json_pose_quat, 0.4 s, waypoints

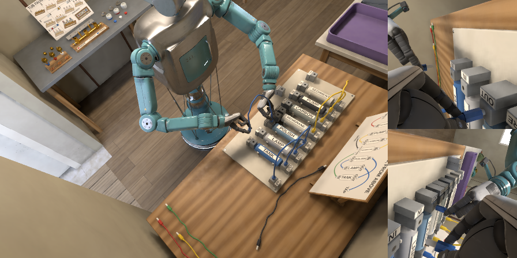R 563 -109 143, 87 16 -47, -18 98 1, 3, tips 14 35 124, 16 60 125, 7 45 62. L 599 35 108, 76 -14 -64, 18 98 0, 0, tips 15 -38 124, 16 -56 126, 7 -44 67. Base. Camera 877 -517 1147, -46 21 -87, 69 70 -20
{"right": {"position": [0.563, -0.109, 0.143], "rotation": [0.511, -0.073, 0.855, 0.050], "gripper": 0.003, "thumb": [0.014, 0.035, 0.124], "index": [0.016, 0.060, 0.125], "middle": [0.007, 0.045, 0.062]}, "left": {"position": [0.599, 0.035, 0.108], "rotation": [0.423, 0.084, 0.902, -0.037], "gripper": 0.000, "thumb": [0.015, -0.038, 0.124], "index": [0.016, -0.056, 0.126], "middle": [0.007, -0.044, 0.067]}, "base": [0.000, 0.000, 0.000]}

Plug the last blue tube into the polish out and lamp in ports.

{"right": {"position": [0.564, -0.109, 0.143], "gripper": 0.000, "thumb": [0.016, 0.051, 0.118], "index": [0.018, 0.044, 0.119], "middle": [0.006, 0.045, 0.062]}, "left": {"position": [0.597, 0.041, 0.089], "rotation": [0.420, 0.085, 0.903, -0.035], "thumb": [0.016, -0.050, 0.120], "index": [0.018, -0.045, 0.122], "middle": [0.007, -0.045, 0.063]}}
